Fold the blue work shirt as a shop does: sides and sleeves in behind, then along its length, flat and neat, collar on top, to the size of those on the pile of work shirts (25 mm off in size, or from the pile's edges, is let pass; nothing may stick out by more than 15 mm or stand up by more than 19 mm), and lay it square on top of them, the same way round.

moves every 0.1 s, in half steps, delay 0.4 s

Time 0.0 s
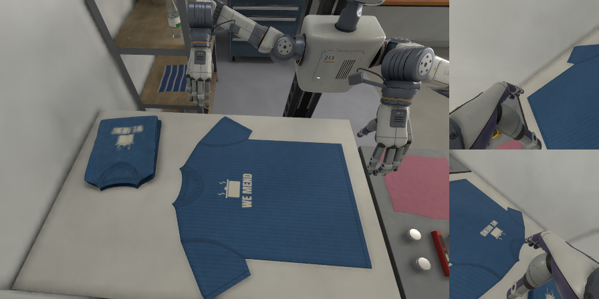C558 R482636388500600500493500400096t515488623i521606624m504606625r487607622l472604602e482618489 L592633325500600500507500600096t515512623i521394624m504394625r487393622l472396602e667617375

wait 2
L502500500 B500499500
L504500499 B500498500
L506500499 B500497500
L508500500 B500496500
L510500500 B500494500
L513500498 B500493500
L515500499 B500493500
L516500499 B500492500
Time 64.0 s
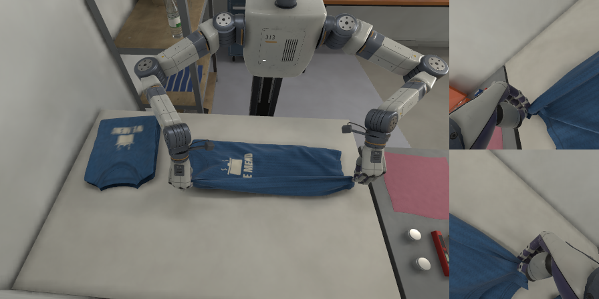C558 R462697332502598520493521402001t514535625i522551626m502552627r487547622l472549609e426643421 L617695338500600500507500600000t516449619i524442626m504445626r488451622l472449609e681643417

L498522528
L499518524
L498514520
L497512516
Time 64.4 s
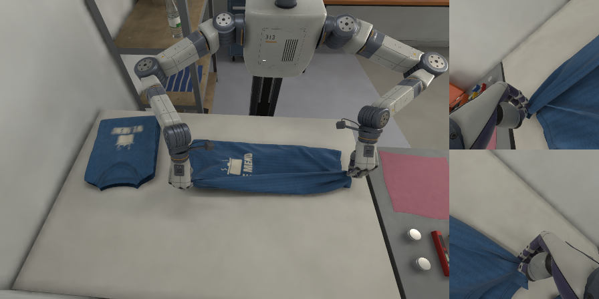C558 R462697332502598520493521402001t514535625i522551626m502552627r487547622l472549609e426643421 L616700346500600500507500600000t516449619i524442626m504445626r488451622l472449609e683644422

hold
L500502502
hold
hold
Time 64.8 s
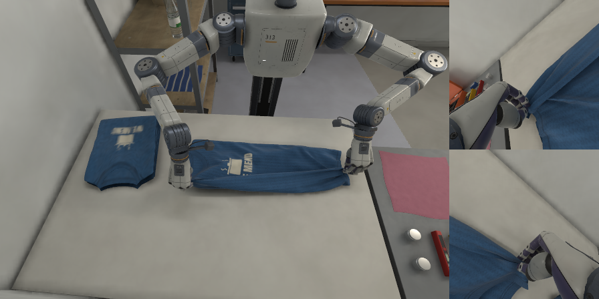C558 R462697332502598520493521402001t514535625i522551626m502552627r487547622l472549609e426643421 L616704351500600500507500600000t516449619i524442626m504445626r488451622l472449609e685644425

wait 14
L501500506
L500502512
L498502518
L498504520
L498504520
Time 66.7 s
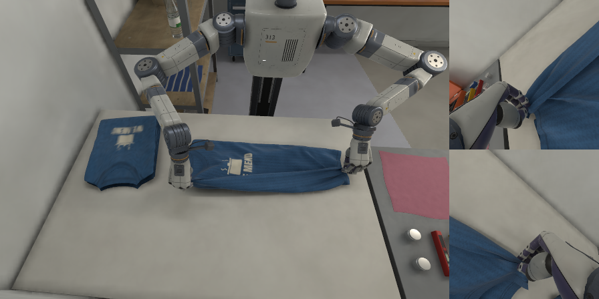C558 R462697332502598520493521402001t514535625i522551626m502552627r487547622l472549609e426643421 L616704351500600500507500600000t516449619i524442626m504445626r488451622l472449609e685644425

L499502516
hold
L500500502
hold
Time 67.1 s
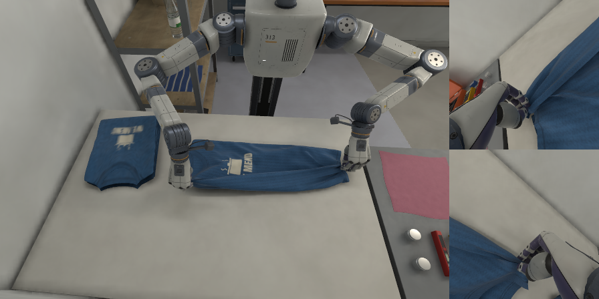C558 R462697332502598520493521402001t514535625i522551626m502552627r487547622l472549609e426643421 L615704355500600500507500600000t516449619i524442626m504445626r488451622l472449609e685644427

hold
Lt504478487i496522490m501512494r500499500l500499500
Lt502494496i497510495m500502497r499491501l498492501
Lt500520504i498492499m500488499r499476502l498480501
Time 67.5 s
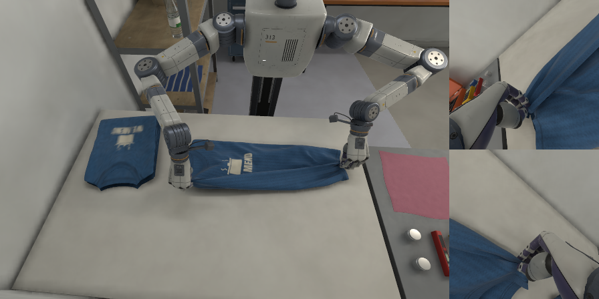C558 R462697332502598520493521402001t514535625i522551626m502552627r487547622l472549609e426643421 L615705357500600500507500600000t516449619i524442626m504445626r488451622l472449609e686644428

Lt500535505i499482499m500483499r500474501l501474500
Lt501537505i499480500m500484500r501484499l502481499
Lt500520501i500488500m500488500r501492498
Lt500506500l501497499
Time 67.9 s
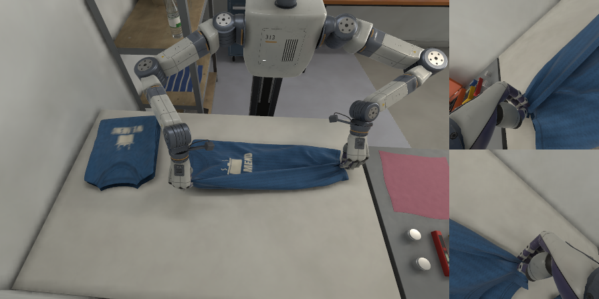C558 R462697332502598520493521402001t514535625i522551626m502552627r487547622l472549609e426643421 L615705357500600500507500600000t515449619i522441626m504443626r487445622l471443610e686644428

hold
hold
Lt500499500
hold
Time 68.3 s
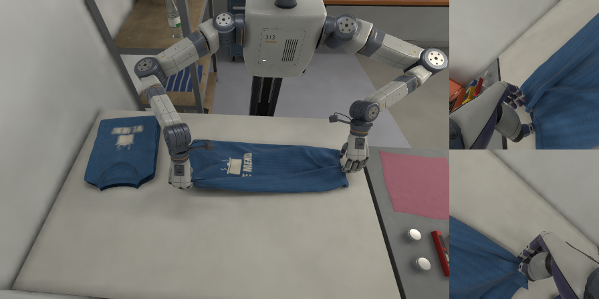C558 R462697332502598520493521402001t514535625i522551626m502552627r487547622l472549609e426643421 L615705357500600500507500600047t515485624i521422625m504424625r488423622l472421610e686644428

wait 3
L502498500
L502492500
L502484498
L504474499
L506470499
L509468498502502500500
L511468494
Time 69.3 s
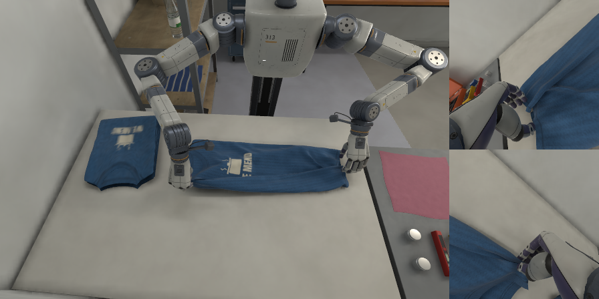C558 R462697332502598520493521402001t514535625i522551626m502552627r487547622l472549609e426643421 L616704357500600500507500600047t515484624i521422625m504422625r488422622l473420609e686643428

L516470491
L521472488
L524472480
L526476475
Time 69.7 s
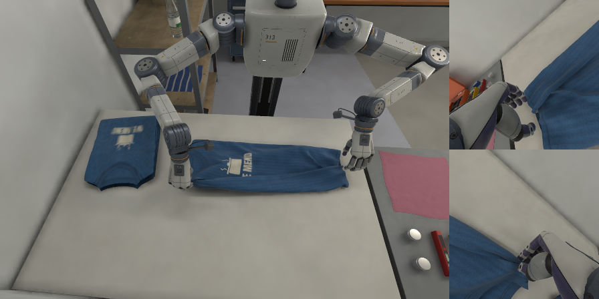C558 R462697332502598520493521402001t514535625i522551626m502552627r487547622l472549609e426643421 L617698357500600500507500600047t515484624i521422625m504422625r488422622l473420609e687641429

L528480471
L530484471
L530488471
L526492475
